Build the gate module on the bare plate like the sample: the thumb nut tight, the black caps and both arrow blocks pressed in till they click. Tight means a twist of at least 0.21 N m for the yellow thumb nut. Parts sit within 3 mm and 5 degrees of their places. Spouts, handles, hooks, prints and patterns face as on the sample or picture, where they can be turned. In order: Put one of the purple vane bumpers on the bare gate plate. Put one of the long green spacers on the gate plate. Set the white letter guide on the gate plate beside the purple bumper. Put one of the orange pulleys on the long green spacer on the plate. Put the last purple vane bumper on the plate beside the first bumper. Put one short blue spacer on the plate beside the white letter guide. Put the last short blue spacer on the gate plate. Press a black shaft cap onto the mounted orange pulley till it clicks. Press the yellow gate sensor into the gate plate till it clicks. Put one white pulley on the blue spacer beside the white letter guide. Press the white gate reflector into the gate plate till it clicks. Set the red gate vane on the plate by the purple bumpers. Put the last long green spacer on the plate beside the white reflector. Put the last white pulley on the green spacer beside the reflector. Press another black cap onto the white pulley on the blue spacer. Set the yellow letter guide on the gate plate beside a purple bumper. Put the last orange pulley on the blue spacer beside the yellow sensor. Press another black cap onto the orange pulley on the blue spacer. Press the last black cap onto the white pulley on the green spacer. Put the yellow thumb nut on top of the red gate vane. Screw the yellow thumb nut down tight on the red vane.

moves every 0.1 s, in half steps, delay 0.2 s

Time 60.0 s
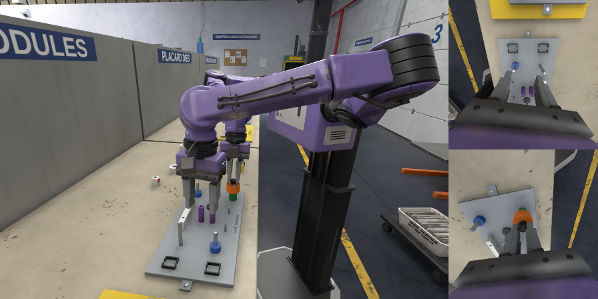C520 R509590418497599485599500484016e491517505 L488576358500600500406500534048e569500346

Re500500500
hold
hold
hold
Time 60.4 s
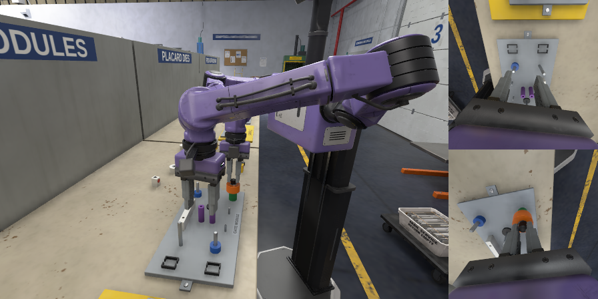C520 R509590418498599485599500484016e491518506 L488576357500600500406500534048e569501346

R500498500500500500514
hold
hold
L500500500
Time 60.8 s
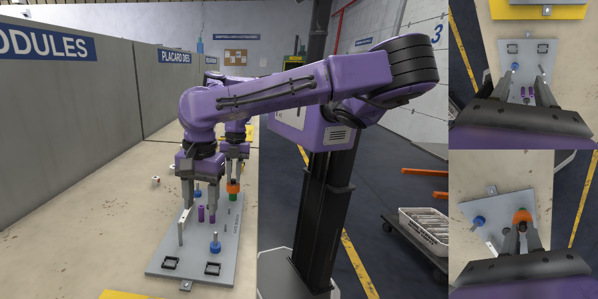C520 R509590418498599485599500484030e491518506 L488576357500600500406500534048e569500346

R500498502 L500500502
R498484504 L504502514
R496470512500500500537 L510504532
R482464542 L518508560
R465470578502500500500e487482582 L525510584
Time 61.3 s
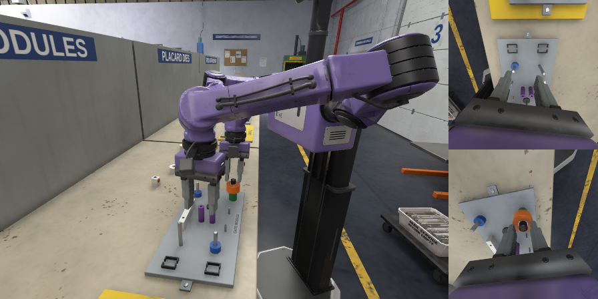C520 R509590418498599485599500484030e491517506 L488576358500600500406500534048e569500346

R451482612502498500500e487492612 L531514608
R443490628504494500500e493500626 L535516622
R441496634506494498500e503502630 L537518628
R441498634506492498500e513510630 L539518626
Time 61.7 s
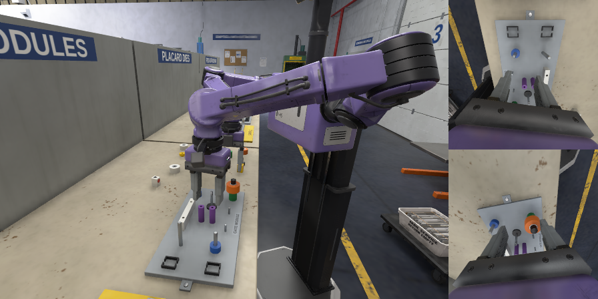C520 R504584429498599485599500484067e488514519 L492578372500600500406500534048e568500346

R443500634506494498500e525510630 L539518626
R443502634506492500500e535510626 L541518626
R441502636508494500500e543514618 L539518628
R441502636508494500500e549516608 L539518628
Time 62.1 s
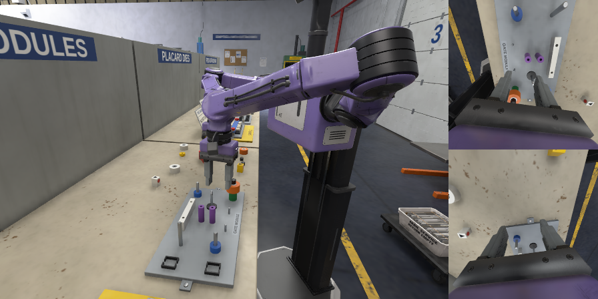C520 R493583451499599487599500488067e490515543 L497581393500600500406500534048e562498350

R441502634506494498500e555514598 L537518626
R441502634506492498500e559518590 L539518626
R441500634506492500500 L539518626
R441500636508492500500 L539518628
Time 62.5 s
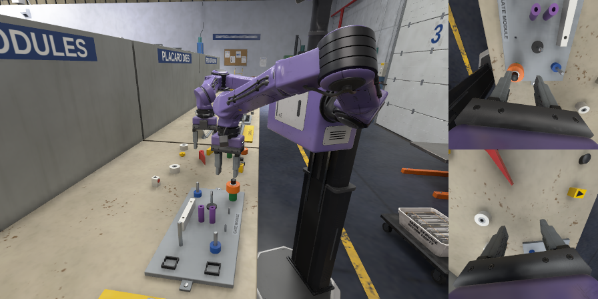C520 R481583478499600491600500493067e498518565 L505584420500600499406500534048e551497358

R441502636508494500500 L537518628
R439502636506494500500 L537518628
R441502634506494500500 L537518628
R441504634506492500500 L537520626
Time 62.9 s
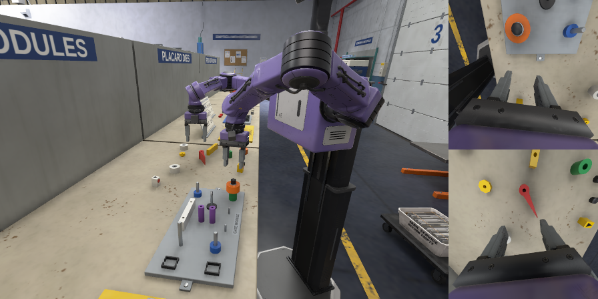C520 R469583502500600494600500498067e509520579 L511588443500600499406500534048e539498373

R441510634506492500500 L535522616
R441520632506494500500e528518522 L529522602
R447534618506496500500 L521520578
R457548600 L514518552
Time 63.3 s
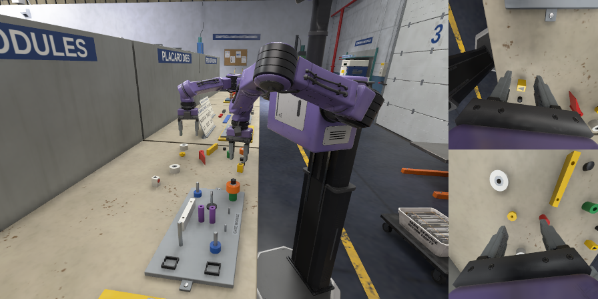C520 R457584527500600497600500502067e518522586 L518591467500600499406500534048e529501392

R471552566504498502500 L506512526
R484546536
R494528512
R498512502 L500500498
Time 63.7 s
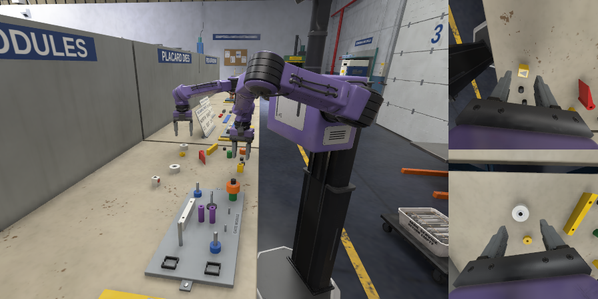C520 R449591546501600499600499504067e520525588 L521595478500600500406500534048e526505402

hold
hold
L500516500
L500534500500502500500
